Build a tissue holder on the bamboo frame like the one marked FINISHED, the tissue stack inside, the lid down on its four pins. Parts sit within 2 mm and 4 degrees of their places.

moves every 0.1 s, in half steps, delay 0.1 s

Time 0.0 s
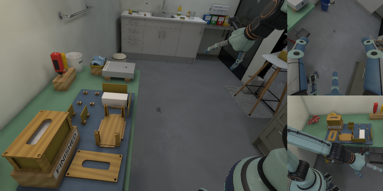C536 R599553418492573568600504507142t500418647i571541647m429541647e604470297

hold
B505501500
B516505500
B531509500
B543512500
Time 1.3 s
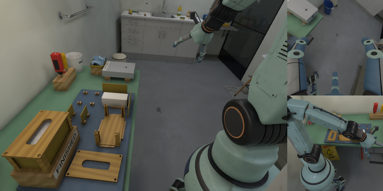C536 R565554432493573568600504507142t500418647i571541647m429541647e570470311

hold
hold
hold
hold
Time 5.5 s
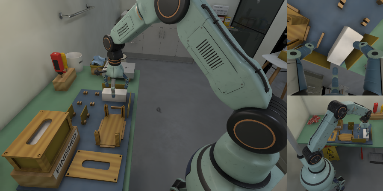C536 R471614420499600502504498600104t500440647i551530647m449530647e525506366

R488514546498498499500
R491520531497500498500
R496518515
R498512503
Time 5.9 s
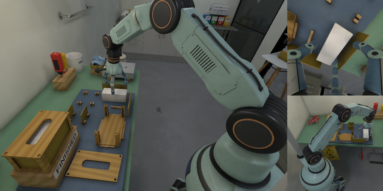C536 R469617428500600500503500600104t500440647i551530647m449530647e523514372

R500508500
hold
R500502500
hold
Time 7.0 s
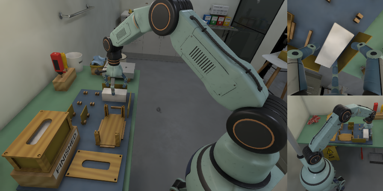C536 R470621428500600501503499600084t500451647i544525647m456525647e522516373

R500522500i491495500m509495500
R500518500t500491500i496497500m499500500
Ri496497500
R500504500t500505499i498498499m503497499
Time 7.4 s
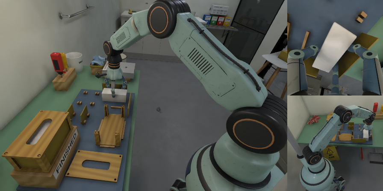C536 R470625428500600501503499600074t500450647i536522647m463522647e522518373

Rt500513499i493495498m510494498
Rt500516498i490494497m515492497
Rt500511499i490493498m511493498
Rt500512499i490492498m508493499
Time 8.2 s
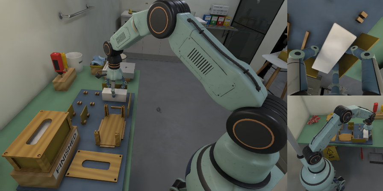C536 R469624428500600501503499600062t500454647i529519646m470519646e522517373

R502438464500474500500
R502432444500460500500
R503434432498450499500
R503442427498446499500i497492498m502494499
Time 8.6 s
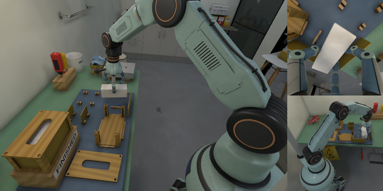C536 R470611421499600501484499599061t500454647i529519645m471519645e525507366

R504450425500446500500
R504456422500444500500
R504462422498444499500
R502468424498444499500
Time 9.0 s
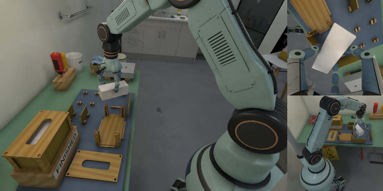C536 R470600404499600502445498583061t500454647i529518645m470518645e530494355

R502472424498444499500
R502478424498446499500
R503484427498446499500i497492499m501494500
R503494427497444500500
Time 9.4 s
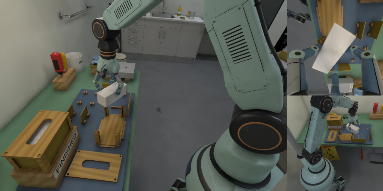C536 R470594387499600501415499553061t500454647i529518645m470518645e534487346

R504504425497444500500
R504522435498452499500
R501536448500462500500
R500542467499478502500
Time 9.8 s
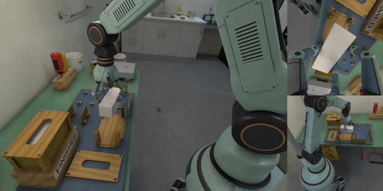C536 R471595371499600500401499515061t500454647i529518646m470518646e536484339

R501536486497490500500
R502524497
R500514500500500500500
R500506500m500494499
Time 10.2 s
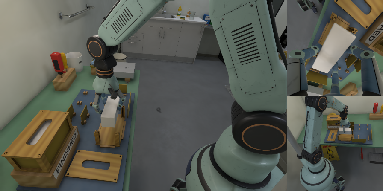C536 R471603367499600499400499503061t500454647i529518646m470518646e533485339

R500504500
hold
hold
hold
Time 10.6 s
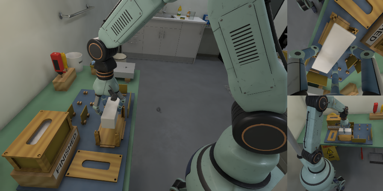C536 R471604367499600500400499504061t500454647i529518646m470518646e533486339

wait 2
R498500499501500498500
R496500499
R494502498502498497500
R495504496
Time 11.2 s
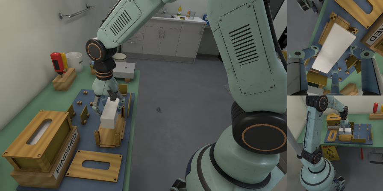C536 R470604367500600500400500503061t500454647i529518646m470518646e532486339

R497508498
R498514499
R500522500
R500528500
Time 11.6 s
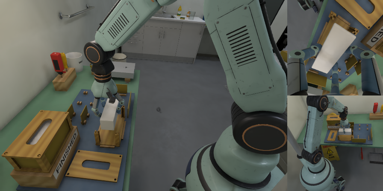C536 R470607366501600501400501503061t500454647i529518646m470518646e531487340

R500538500
R500544500
R500546500
R500544500
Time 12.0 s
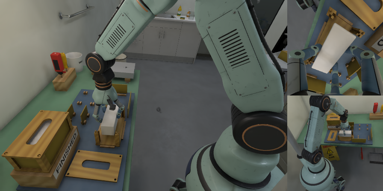C536 R470615366501600501400501503061t500454647i529518646m470518646e527490341

R500534500
R501524498
R501514498
R502508501
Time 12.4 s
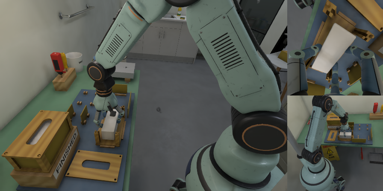C536 R470622366501600501400501503061t500454647i529518646m470518646e523494343

hold
R500500500
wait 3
Rt500505499i499496499m500497499
Rt500501500i499500500m501500500
Rt500498500i502501500m498501500
Rt500496500i504502500m496502500
Rt500490500i515507500m485507500
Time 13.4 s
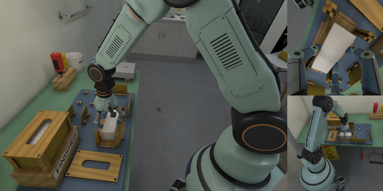C536 R470623366501600501400501503064t500452647i529519646m469519646e522494343

Rt500489500i519509500m482509500
Rt500494500i514506501m488507501
Rt500503499i506502500m495503500
R500496500t500506500
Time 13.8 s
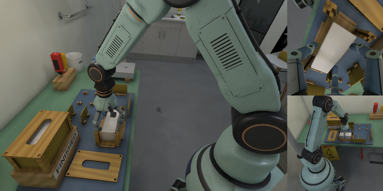C536 R470623366501600501400501503094t500441647i545527646m454526646e522494343

R500490500m501499500
R500478500
R500468500
R500466500
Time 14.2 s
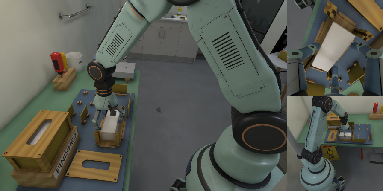C536 R470620366501600501400501503091t500447647i546526646m454526646e524493343

R500472500
R500480500
hold
hold
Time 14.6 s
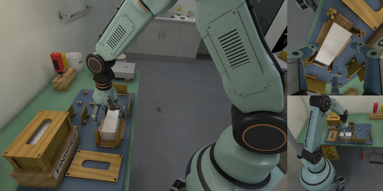C536 R470614366501600501400501503090t500447647i546526646m454526647e527490341

hold
R496490499502500501500t500510500i489494500m511494500
R489480502504500505500
R475476506506500515500t500511500i489494500m510494500
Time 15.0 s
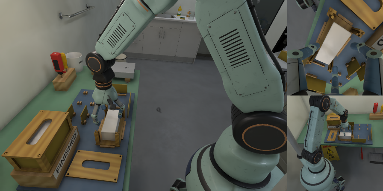C536 R470613366500600501400500503087t500449647i545525646m456525647e527490341

R460476513509500524500t500512500i490494500m510494500
R441480518513502530500t500512500i490494500m510494500
R429486521514502528500t500513500i490494500m511494500
R423492522509500522500t500512500i490494500m511494500
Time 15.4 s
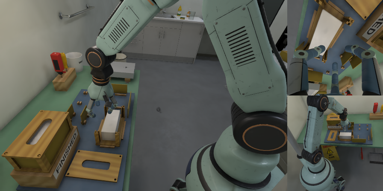C536 R458608370482598510402482503052t500466647i530517646m471517647e529488339

R420498522505500514500t500503499i497499499m503498499
R419504524502500504500t500507498i492496498m508496497
R418508523498500496500t500502500i499500500m501499500
R416512524492500487500t500505499i495497499m505497499
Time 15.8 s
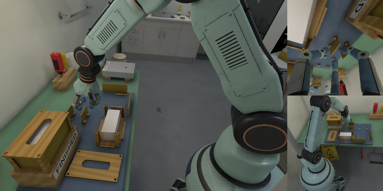C536 R443607374475596513403475502037t500474646i523513646m478513646e523493341

R419514524488500479500t500506498i493496498m507496498
R427520520488500473500t500501500i500499500m501500500
R440524517489500474500t500503499i497498499m503499499
R460524513493500482500t500497502i503502502m496502502
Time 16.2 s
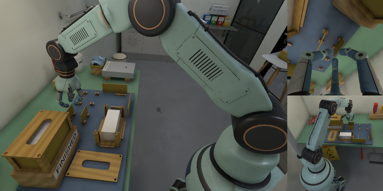C536 R426610379491599505401490504023t500480645i517510644m484509644e507513347

R480522507496500489500
R492516501
R497512500
R500508500t500499500
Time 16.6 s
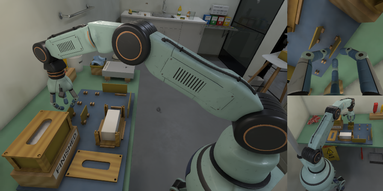C536 R421615381501600501400501504030t500477647i520511646m480511646e499530349

hold
R500502500
hold
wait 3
R502504501t500505500i496498500m504498500
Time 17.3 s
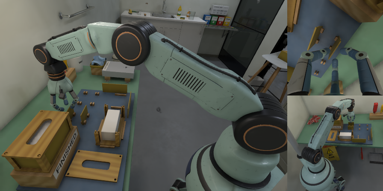C536 R421616381500600501400500504030t500477647i520512646m480511646e499530349

R502510501
R502516501t500505500i496498500
R500518500t500505500i496497500m504498500
R500516500t500505500i496498500m504498500
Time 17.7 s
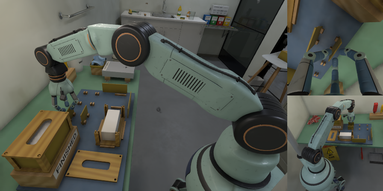C536 R421619381500600501400500504022t500482647i516510646m484509646e498530349

R500510500t500505500i496497500m504498500
R500504500t500505500i496498500m504498500
Rt500505500i496497500m504498500
Rt500505500i496498500m504498500
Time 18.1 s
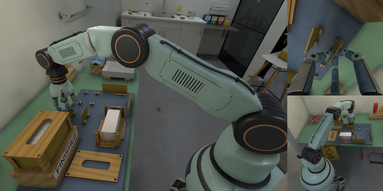C536 R421621381500600501400500504011t500488647i512507647m488507646e498531349

Rt500500499i495497500m504497500
Ri495497500m500499500
Rt500499499i494496499
R500498500t500502500i498498499m502498499
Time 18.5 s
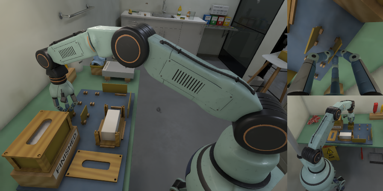C536 R421621381500600501400500504007t500487647i508505648m490506647e498531349

R500484500t500513494i486491490m516491491
R502464501500502500500t500524486i475485478m528484479
R518442503500516500500t500529479i468480468m532481470
R538430506500532500500t500528481i469481469
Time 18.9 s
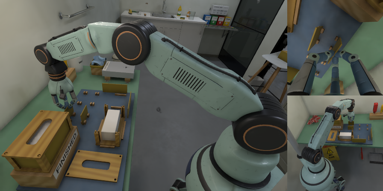C536 R422615381500600501400500506000t500490646i505504646m494504645e499529349

R555432507500546500500
R568442506498556499500
R573454510498560499500
R573462510498560499500
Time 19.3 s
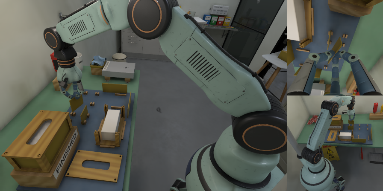C536 R435601382500600501409499542000t500491646i505504645m495504645e508512349

R571468509500562497500
R571472509500562497500
R573478510498560499500
R573482510498560499500
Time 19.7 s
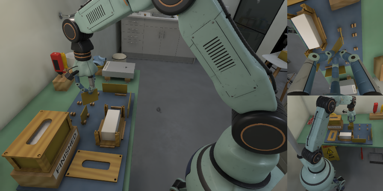C536 R450595384500600500438500579000t500491646i505504645m495504645e520498347

R571488509500560497500
R571494509500560497500
R568504509500558497500
R562514507500554497500
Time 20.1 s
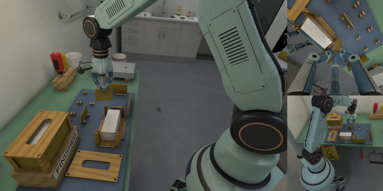C536 R466593386500600500479500598000t500491646i505504645m495504645e530490346

R544524505500536497500
R523530502498520499500
R509526502
R502514501
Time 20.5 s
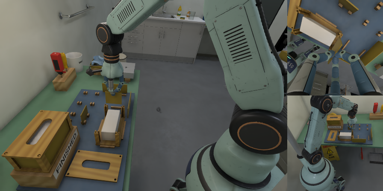C536 R475598387501600498504502600000t500491646i505504645m495504645e534487347

R500506500
R500504500
R500504500
hold
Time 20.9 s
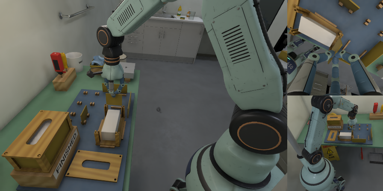C536 R475600387501600499504501600000t500491646i505504645m495504645e534488347

hold
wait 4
R500504500503502500500
R500506500504502498500
R500506500
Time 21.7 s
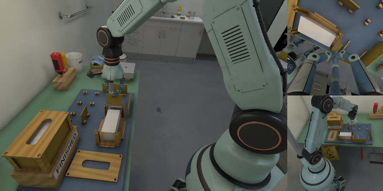C536 R475600387501600499504501600000t500491646i505504645m495504645e534488347

R500506500
R500508500
R500508500
R500508500
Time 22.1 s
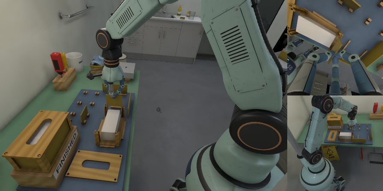C536 R475602387502600500504500600000t500491646i505504645m495504645e533489347

R500506500
R500504500
hold
hold
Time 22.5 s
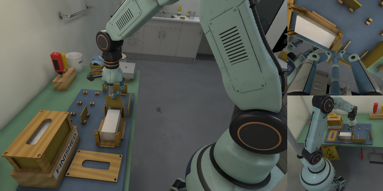C536 R475603387502600500504500600000t500491646i505504645m495504645e532489348

hold
R500506500
R500516500
R500526500
R502536501
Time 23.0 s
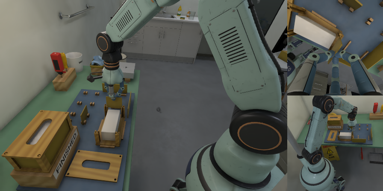C536 R475605387502600500504500600000t500491646i505504645m495504645e531490348

R502540501
R500538500
R500532500
R500526500
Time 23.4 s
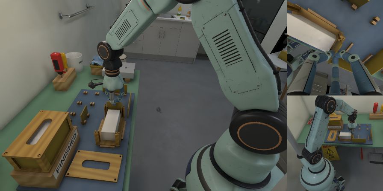C536 R475614387502600500504500600000t500491646i505504645m495504645e528494351

R500516500
R500508500
hold
hold
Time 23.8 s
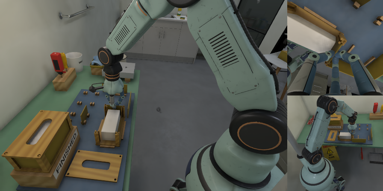C536 R475617387502600500504500600000t500491646i505504645m495504645e527495352

R500500500
hold
Rt500521487i475485479m524485480
Rt500507496i491494494m509494494
Rt500499500i501500500m499500500
Rt500497500i503501500m497502500
Rt500496500i504502500m496502500
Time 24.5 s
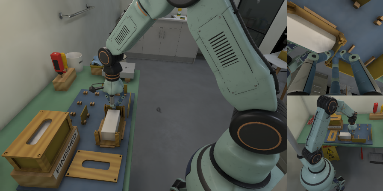C536 R475617387502600500504500600003t500488646i506505646m493505646e527495352

Rt500494500i507503500m494503500
Rt500494500i507503500m494503501
Rt500498500m495502501
Ri503501501
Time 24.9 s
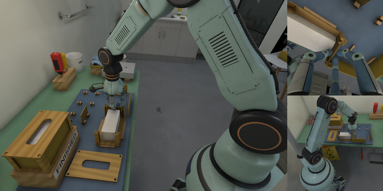C536 R475617387502600500504500600016t500482646i513508646m488508646e527495352

hold
hold
R500486503502500501500t500494500i506503500m494503500
R498468509505500504500
R497460533512498511500
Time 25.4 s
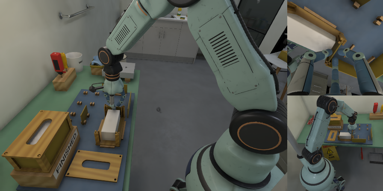C536 R475616388501600501504499600020t500482646i515509647m485509646e527494351

R493458562519498522500
R489466584521500526500
R488476596519500522500
R484484604512498514500
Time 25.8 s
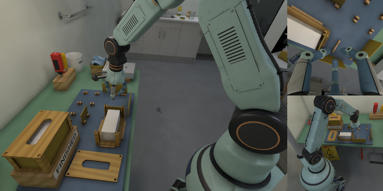C536 R473608400488599512504488599031t500477646i520512647m480511646e533490351

R483492605
R483502605496498495500
R482510604490498487500
R481522598483498480500
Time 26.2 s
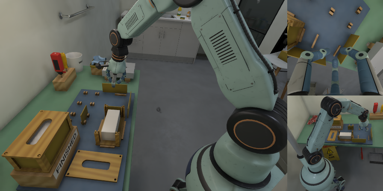C536 R470605423484597515504485599031t500477646i520512647m480512646e532497361

R482534584481498478500
R489540554486500482500
R496536525493500490500
R498524509
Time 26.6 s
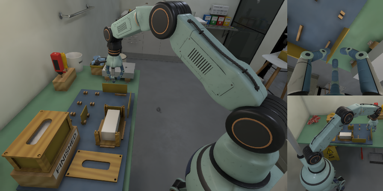C536 R467612440499600502502498600031t500477646i520512647m480512646e523521377

R499514502
R500508500
R500504500
R500502500
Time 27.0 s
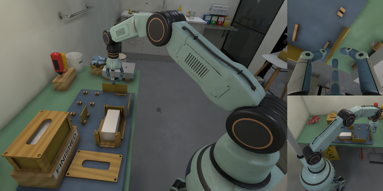C536 R467616441500600501502499600031t500477646i520512647m480512646e522525378

hold
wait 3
R500504500t500504500i496498500m503498500
R500510500500502500500
R500516500i496498500m503498500
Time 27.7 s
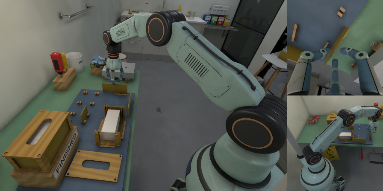C536 R467616441500600501502499600030t500477646i520511647m480511646e522526379

R500518500t500504501i495497500m504498501
R500516500t500504501
R500512500t500504500i495497500m504498500
Rt500506500i495497500m505497500
